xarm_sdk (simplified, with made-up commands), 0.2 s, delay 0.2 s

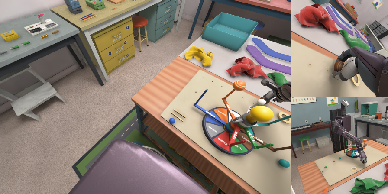R 674 -265 46, 0 0 -100, 93 -36 0, 26, tips 13 18 104, 20 55 104, 5 58 105, -8 34 51, -18 34 46. Base. Camera 108 39 514, 43 32 -85, 59 -80 0
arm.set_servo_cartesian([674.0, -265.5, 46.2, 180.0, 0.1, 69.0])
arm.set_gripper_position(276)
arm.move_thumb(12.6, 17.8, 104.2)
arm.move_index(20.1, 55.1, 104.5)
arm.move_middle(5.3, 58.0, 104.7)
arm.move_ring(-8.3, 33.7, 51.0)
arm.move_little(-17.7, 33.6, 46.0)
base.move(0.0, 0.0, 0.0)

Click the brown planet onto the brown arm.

arm.set_servo_cartesian([635.3, -258.8, 95.2, 179.9, 0.0, 61.0])
arm.set_gripper_position(60)
arm.move_thumb(13.5, 32.0, 101.2)
arm.move_index(18.9, 49.8, 103.4)
arm.move_middle(5.4, 49.5, 102.3)
arm.move_ring(-8.3, 34.6, 48.1)
arm.move_little(-17.8, 33.6, 43.6)
base.move(-0.1, -0.2, 0.0)
